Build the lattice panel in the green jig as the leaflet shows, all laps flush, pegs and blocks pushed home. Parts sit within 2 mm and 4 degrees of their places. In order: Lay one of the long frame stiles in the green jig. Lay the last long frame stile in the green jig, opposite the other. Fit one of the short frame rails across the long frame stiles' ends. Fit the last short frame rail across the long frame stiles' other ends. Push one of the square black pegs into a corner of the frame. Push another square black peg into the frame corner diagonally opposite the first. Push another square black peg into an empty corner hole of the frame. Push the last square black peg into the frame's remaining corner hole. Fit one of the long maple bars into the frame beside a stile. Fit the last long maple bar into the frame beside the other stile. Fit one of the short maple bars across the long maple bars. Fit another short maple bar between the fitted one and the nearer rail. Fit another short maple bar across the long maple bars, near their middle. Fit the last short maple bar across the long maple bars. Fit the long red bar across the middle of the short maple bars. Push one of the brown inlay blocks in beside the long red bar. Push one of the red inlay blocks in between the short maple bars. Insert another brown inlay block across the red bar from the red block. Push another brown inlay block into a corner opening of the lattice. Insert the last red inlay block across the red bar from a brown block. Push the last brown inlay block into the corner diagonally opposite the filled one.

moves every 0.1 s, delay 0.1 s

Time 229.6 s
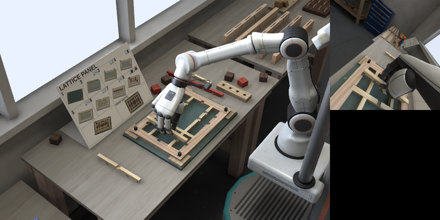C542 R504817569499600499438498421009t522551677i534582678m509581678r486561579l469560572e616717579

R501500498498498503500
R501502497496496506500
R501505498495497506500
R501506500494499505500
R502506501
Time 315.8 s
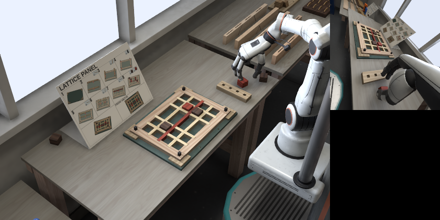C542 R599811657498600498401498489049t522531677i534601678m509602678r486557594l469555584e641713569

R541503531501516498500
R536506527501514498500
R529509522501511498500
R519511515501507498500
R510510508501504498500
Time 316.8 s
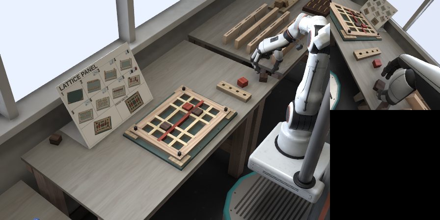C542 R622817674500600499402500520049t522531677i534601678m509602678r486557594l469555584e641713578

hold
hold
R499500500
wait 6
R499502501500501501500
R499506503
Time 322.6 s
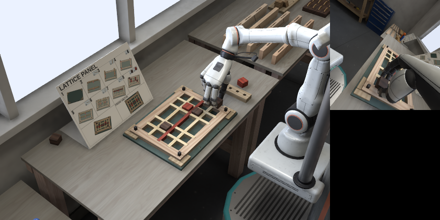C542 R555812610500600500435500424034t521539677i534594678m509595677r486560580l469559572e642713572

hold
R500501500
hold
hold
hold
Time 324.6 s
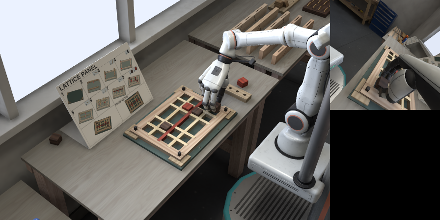C542 R553816608499600499439499421034t521539677i534594678m509595677r486560580l469559572e641713573

R500504499
R499503500
R500503500
R500503500
R501504500
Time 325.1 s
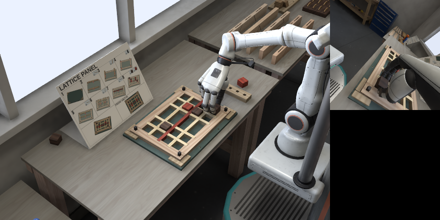C542 R553818608500600499439499421034t521539677i534594678m509595677r486560580l469559572e640713574

R501504500
R501505500
R501506500
R502505500
hold
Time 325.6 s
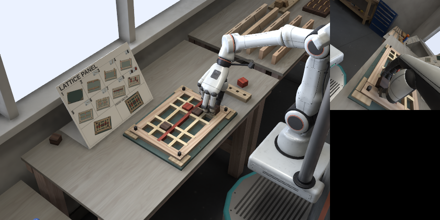C542 R553820608499600499439499421034t521539677i534594678m509595677r486560580l469559572e640713575

hold
hold
Rt501507498i500496499m500497499
Rt500499500i500500501m500500501
Ri500501500m500501500
Rt500499500i500502500m500502500
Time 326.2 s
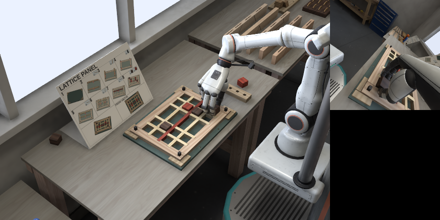C542 R553821608499600499439499421036t520538677i534595678m509595678r486560580l469559572e640713575

Rt500498500i500502499m500502499
Rt500497500i500503500m500503500
Rt501494500i500505500m500505500r500500504l501498505
Ri500504500r500498505l500498505
Rt501497500r500496506l501498508
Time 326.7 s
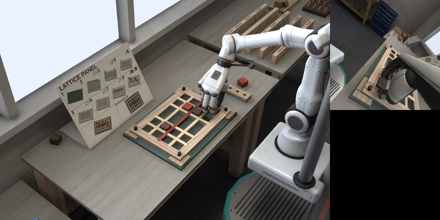C542 R553821608499600499439499421046t521533677i534600678m509600678r486560582l469558575e640713575

Rr500498507l501499506
Rr500499506l500500504
R500500500r500501505l500500502
Rr500500503l500500502
Rr500500503
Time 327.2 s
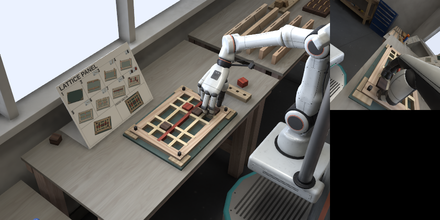C542 R553821608499600499439499421049t521531677i534602678m509602678r486557591l469557582e639713575

hold
R501496500l501499501
R501491500l501499501
R501487502
R503485504
R508488509
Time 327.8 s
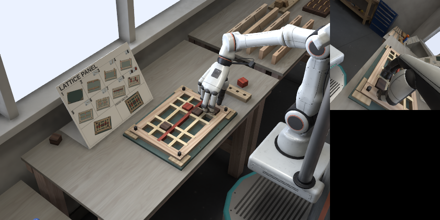C542 R553818608499600499439499421049t521531677i534602678m509602678r486557594l470556584e641713574

R514494516
R513501517
R509507511
R504510504
R502510501
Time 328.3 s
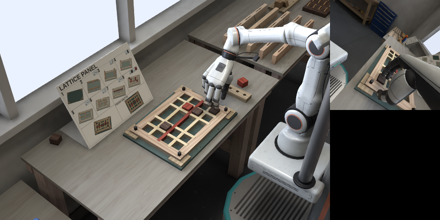C542 R558816614499600499439498421049t521531677i534602678m509602678r486557594l470556584e641713574

R501507500
hold
R500501500501500500500
hold
hold
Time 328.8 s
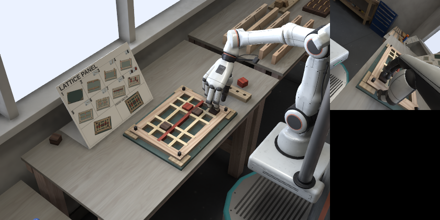C542 R559818614499600499439499421049t521531677i534601678m509602677r486557594l470556584e640713575

R501495500i500501501
R501489501
R501484501
R502484502
R507488510500502500500
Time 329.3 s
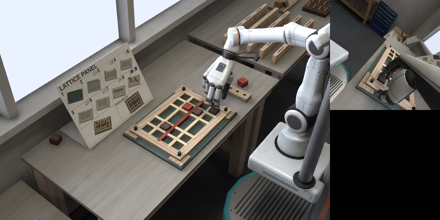C542 R559814615499600500439499421050t521531677i534602678m509602677r486557594l470556584e641713573

R514493520500504500500
R522496531500505499500
R527497539500506499500
R531499545500507499500
R532500546500507499500
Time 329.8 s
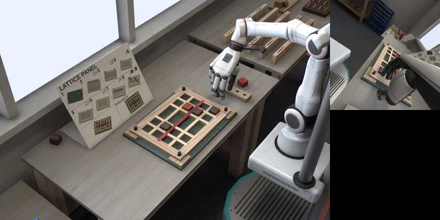C542 R567810627498600500433499426050t521531677i534602679m509602677r486557594l470556584e641713574

R532500546500507498500
R532501545500507498500
R532503545501507498500
R530505543501507498500
R524507535501506498500
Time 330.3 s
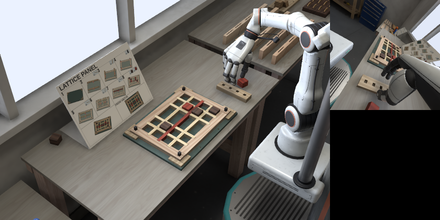C542 R585811652498600499424498435050t521531677i534602679m509602677r486557594l470556584e637714585

R519510527501504498500
R512511516
R506510507501501499500
hold
R500501500
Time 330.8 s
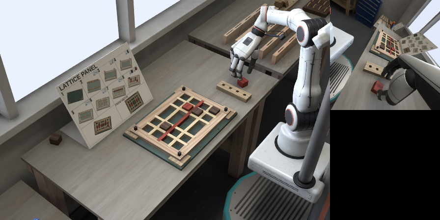C542 R593816665500600498419499441050t521531677i534602679m509602677r486557594l470556584e637715594

hold
hold
hold
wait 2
R501503500501501500500
R501507501
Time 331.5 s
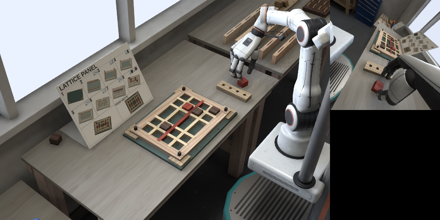C542 R593816665500600499419500441050t521531677i534602679m509602677r486557594l470556584e637715594

R501511501500501501500
R500513501500502501500
R500515500
R500515499
R500511500
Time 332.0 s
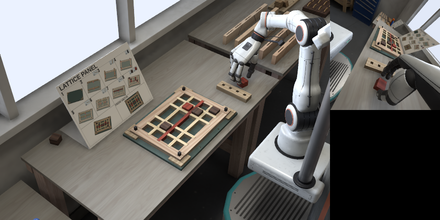C542 R594823665500600499418499443050t521531677i534602679m509602677r486557594l470556584e636716596

R500506500
R501503499
hold
hold
R500499500
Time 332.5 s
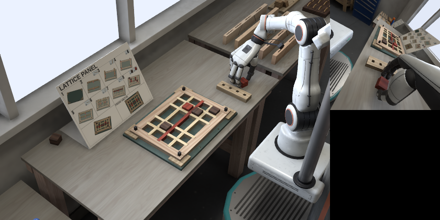C542 R594826665499600500418499443050t521531677i534602679m509602677r486557594l470556584e636716598

Rt500503500i500495499m500498500
Rt500505500i500493499m500496500
Rt500505500i500494500
Rt500504500i500496500m500496500
Rt500504500i500496500m500496500
Rt500504500i500498500m500496500
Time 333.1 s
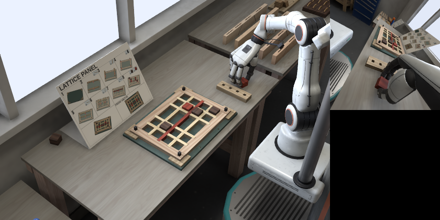C542 R593826665499600500418499443039t521536677i534595678m509597677r486557594l470556584e636716598

Rt500499500i499500500m500496500
Rt500504499i499498499m500499500
Rt501510498i499495499m500498499r500501496l500500497
Rt501516496i499493498m500496498r500500496l501500496
Rm500494498r500500496l501501496
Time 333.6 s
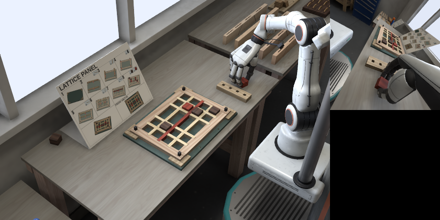C542 R594826665499600500418499443036t521537677i533594678m509595678r486557593l470556584e636716598

Rt501515497i499492498m500493498r500500496l501501496
Rt501514497r500500496
Rr500501496l501501497
Rr500501496l500501497
R500498499
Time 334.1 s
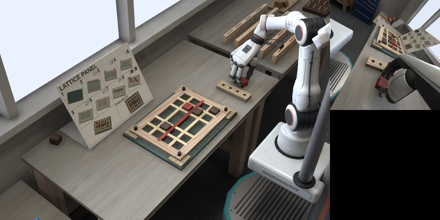C542 R594826665499600500418499443034t521539676i533594678m509595678r486557586l470557577e636716598

R500494499r499501496l500501497
R500488499
R499478498
R495471495500499500500r500502498l500501498
R485472483500498500500
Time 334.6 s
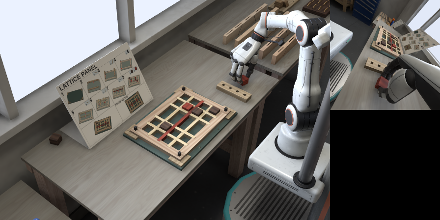C542 R593821665499600500418499443034t521539676i533594678m509595678r486559581l469558574e637715595

R474479472500497500500
R467486464500497500500
R465493462500497500500
R463497460499497501500
R463499460499496501500
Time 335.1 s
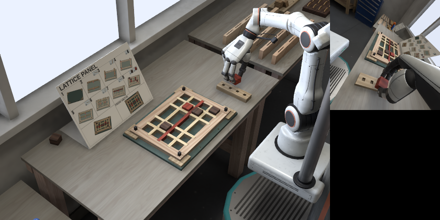C542 R579811650500600501421501439034t521539676i533594678m509595678r486560580l469559572e637713582

R463499460499496501500
R463499460499496502500
R463499460499497502500
R463499460499497502500
R463499460499497502500
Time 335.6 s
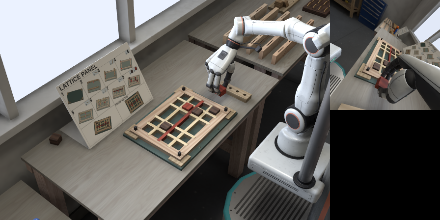C542 R559810629501600501425501434034t521539676i533594678m509595678r486560580l469559572e639713576

R463499460500496502500
R463499460500496502500
R463499460499497502500
R464498461499497503500
R463498461499496503500
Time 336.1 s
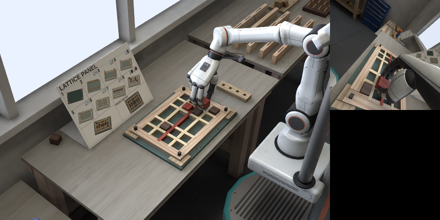C542 R539810607501600501430502429034t521539676i533594678m509595678r486560580l469559572e638713576

R463499461499497502500
R462500461499497502500
R465500462499497502500
R466502464499497502500
R472505470499497502500
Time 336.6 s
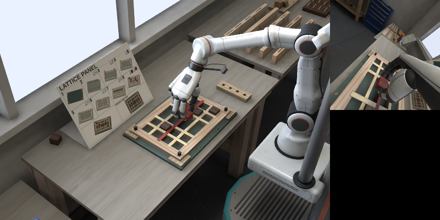C542 R519810586501600501435501424034t521539676i533594678m509595678r486560580l469559572e629714579

R478507477
R487508486499499502500
R494507494
R498504499
hold
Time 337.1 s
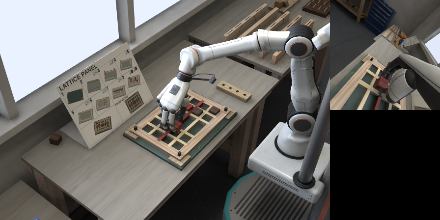C542 R509814574500600501438501422034t521539676i533594678m509595678r486560580l469559572e620715579

R501499501499500501500
hold
hold
hold
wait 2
R501503499500501499500
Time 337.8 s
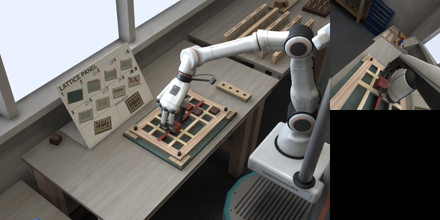C542 R509814574499600500438499422034t521539676i533594678m509595678r486560580l469559572e620715579

R502506498499502498500
R502507498
R502505499
R501503500t502514497m499493497r499501499
R499502500
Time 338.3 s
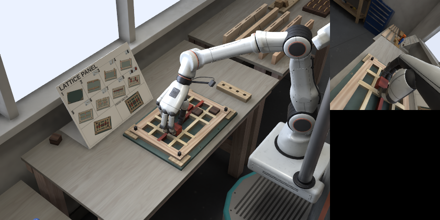C542 R509817574501600499436500423034t521539676i533594678m509595678r486560580l469559572e619716580

R500503500
R501503500
R502503500
R501504501
R501504501
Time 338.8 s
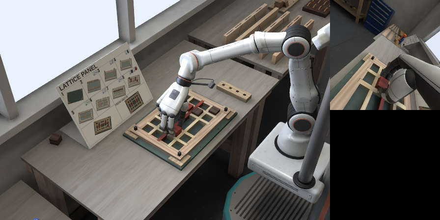C542 R509820574501600499436500423034t522538677i533594678m508594677r485561579l469559572e618716580

R501502500
hold
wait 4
R502499501
Rt500515497i500493499
hold
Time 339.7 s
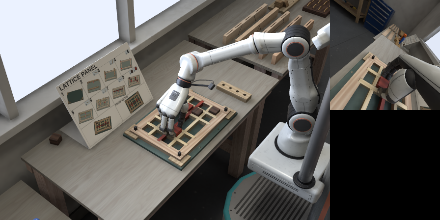C542 R509821574501600499436500423034t522538677i533594678m508594677r485561579l469559572e618716580

hold
hold
Rt500511497i499494498m500495498
Rt500504499i500498499m500498499
Rt500499500i500501500m500501500
Rt500499500i500501500m500501500
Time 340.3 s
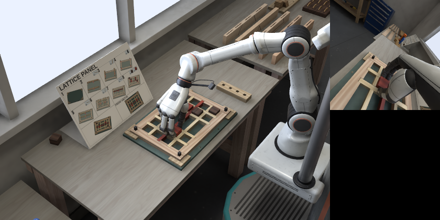C542 R509821574501600499436500423035t521538677i534594678m509595677r485561579l469559572e618716580

Rt500498500i500502500m500502500
Rt500498500i500502500m500502500
Rt500494500i500507500m500506500r500499502l500499502
Rt500495500i500506500
Ri500504500m500503501r500497508l501497507
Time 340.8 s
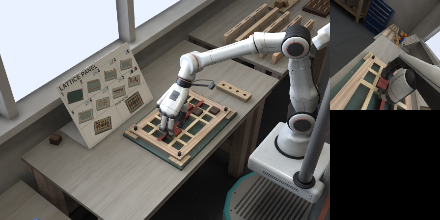C542 R509821574501600499436500423046t521533677i534600678m509600677r485560581l469559573e618716580

Rr500498506l501498504
Rl501498508
Rr500500503
Rr500500503l501499506
Rr500500503l501500503
